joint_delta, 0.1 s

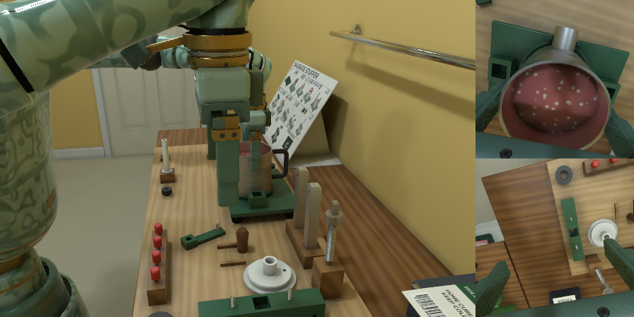R joints 123 62 -90 83 -137 141 147, 512 -429 303, 0 0 -100, 0 100 0, 110. L joints 106 -7 -106 37 138 -101 73, 628 0 134, 0 0 -100, 1 100 0, 104. Torso joints 251. Base. Camera 472 -819 485, 14 91 -39, 99 -15 -1

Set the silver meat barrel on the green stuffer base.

R500501500501500500500500 L501501500504500500502490 B500500500
